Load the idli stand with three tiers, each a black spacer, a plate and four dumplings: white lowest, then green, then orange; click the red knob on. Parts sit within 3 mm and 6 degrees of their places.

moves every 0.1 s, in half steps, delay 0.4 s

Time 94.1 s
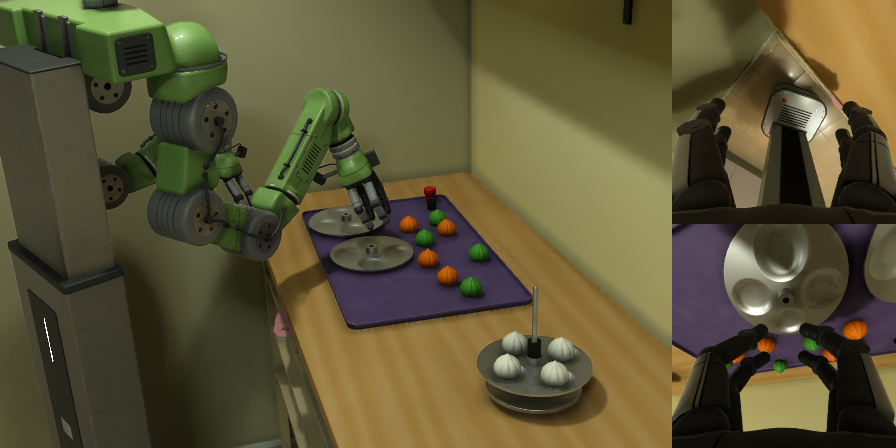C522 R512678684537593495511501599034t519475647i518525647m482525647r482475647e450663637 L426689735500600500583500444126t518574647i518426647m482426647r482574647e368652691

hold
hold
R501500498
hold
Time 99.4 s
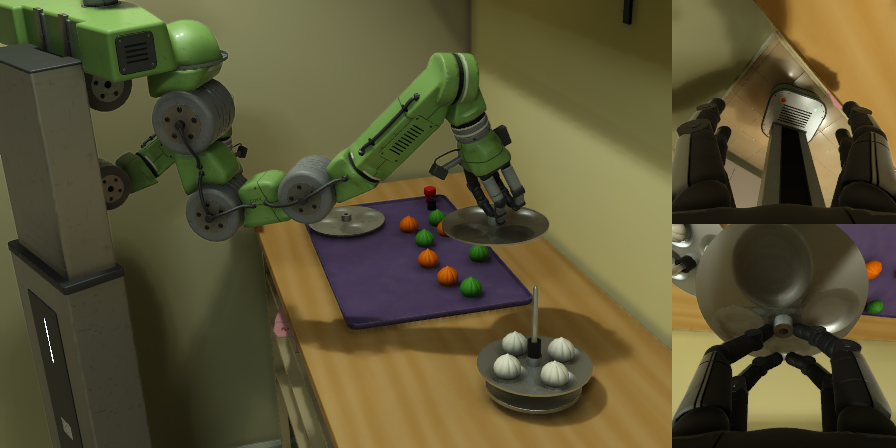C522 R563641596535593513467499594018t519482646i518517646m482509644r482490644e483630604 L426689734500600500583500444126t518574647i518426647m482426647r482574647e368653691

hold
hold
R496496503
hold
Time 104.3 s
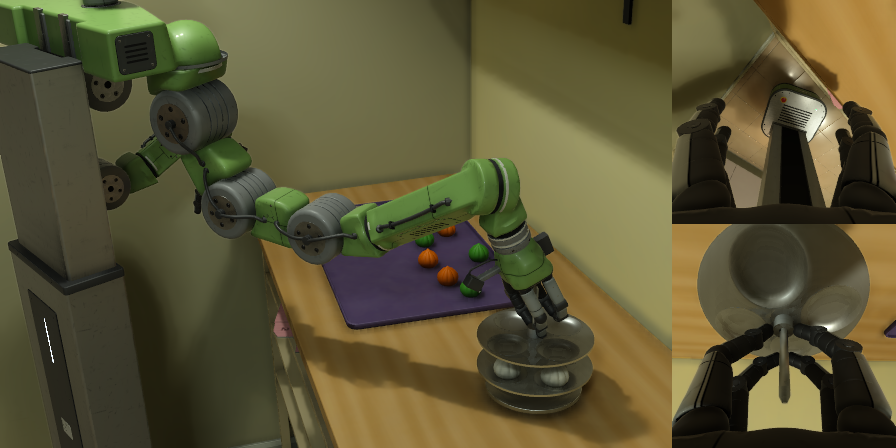C522 R571670553536593511472500596020t519482647i518518646m482508644r482491644e487640584 L426689734500600500583500444126t518574647i518426647m482426647r482574647e368653691

Rm500511502r500490502
Ri500502500r500493502
Rm500504501
Rm500502501r500498501
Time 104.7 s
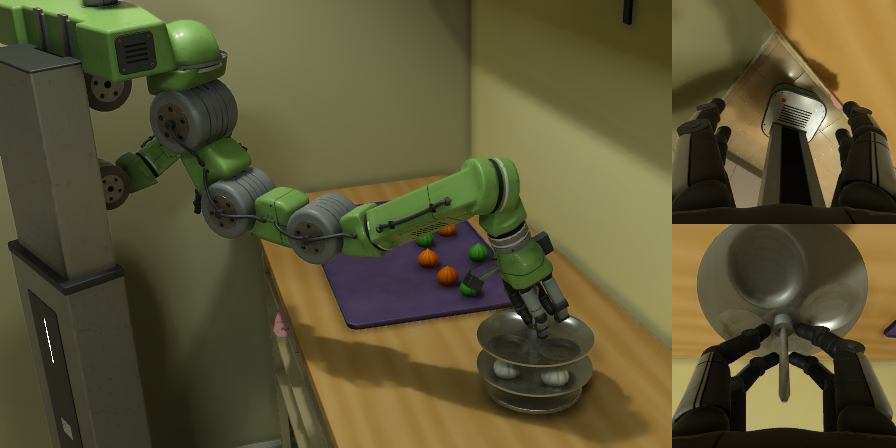C522 R571670553536593511472500596028t519477647i518521646m482514644r482486644e487640584 L426689734500600500583500444126t518574647i518426647m482426647r482574647e368653691

hold
Rm500501500r500499500
hold
Rt500501500m500499500r500501500
R496500498t500505499i500494499m500494499r500506499
Rt500503499i500498500m500498500r500502500
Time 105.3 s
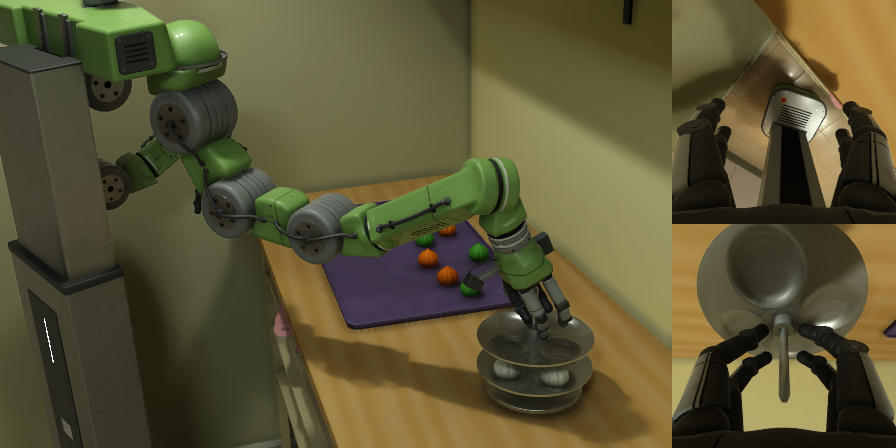C522 R571670553536593511472500596032t519476647i518524647m482524646r482476646e487640584 L426689734500600500583500444126t518574647i518426647m482426647r482574647e368653691

Rt500506500i500493500m500496500r500504500
R497498501i500496500m500496500r500504500
Rt500504500i500496500m500496500r500504500
Ri500500501m500496500r500504500
Rt500500499m500496500r500504500
Rt500503499i500496498m500498499r500502499
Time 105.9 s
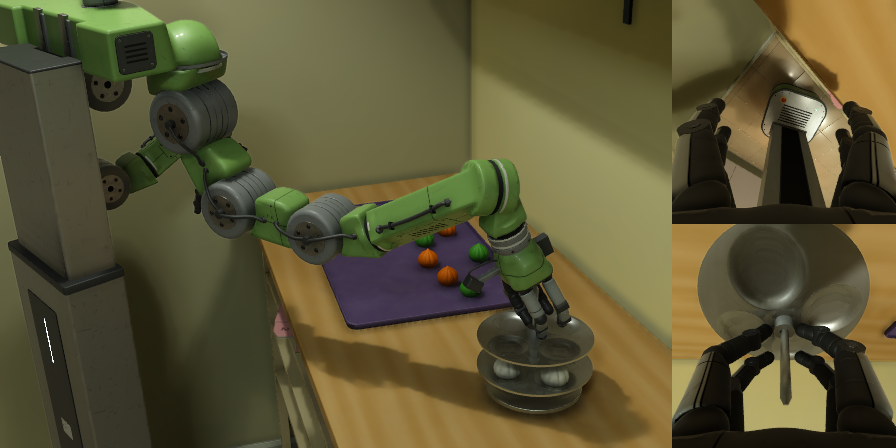C522 R571671552536593511472500596022t519481647i518520646m482520646r482480646e487640584 L426689734500600500583500444126t518574647i518426647m482426647r482574647e368653691

Rt500506498i500490497m500494498r500506498
Rt500507498i500490496m500494497r500506497
R497496501500504500500t500507498r500506498
R497496501500510500500t500507498i500491497m500497499
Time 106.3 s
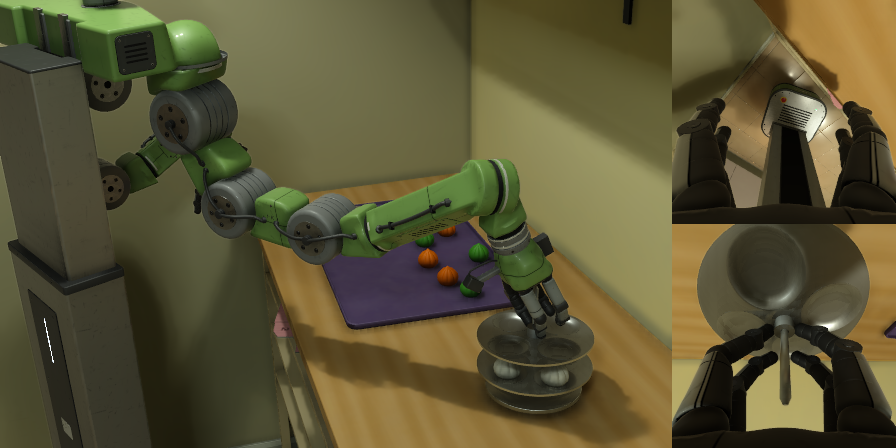C522 R571671552536593511472500596021t519482646i518519647m482515646r482485646e487640584 L426689734500600500583500444126t518574647i518426647m482426647r482574647e368653691

R498496499500512500500
R496496498500512500500
hold
hold
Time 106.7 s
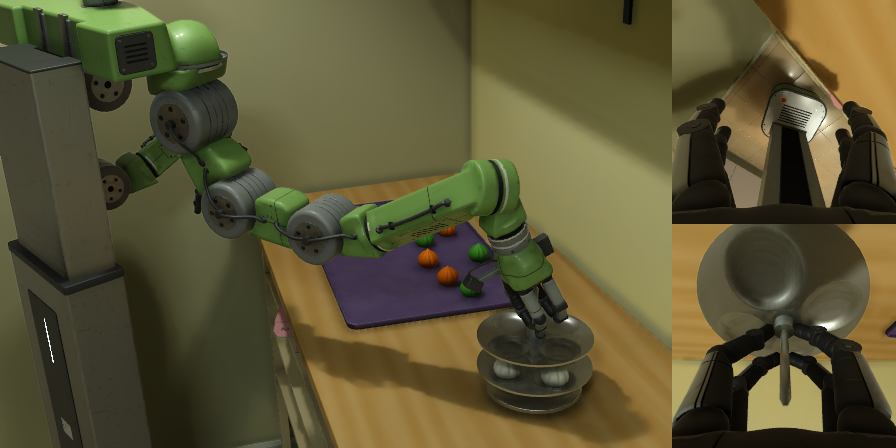C522 R571671552536593510474500596017t519484646i518517646m482509643r482491644e487640584 L426689734500600500583500444126t518574647i518426647m482426647r482574647e368653691

hold
hold
R497498501500506500500
R498498499500512500500t500505498i500493498
